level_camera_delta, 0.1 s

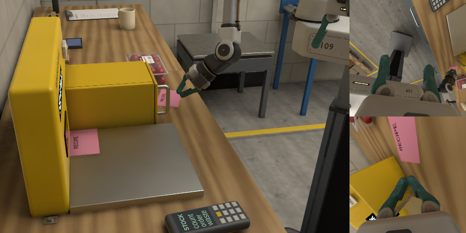R 37 540 1147, -69 72 5, 72 69 -5, 0. L 331 250 759, 0 100 0, -85 0 53, 72. Camera 1486, 1 48 88, 100 -3 0

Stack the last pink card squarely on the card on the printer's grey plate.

R479511549500505501500 L500500500
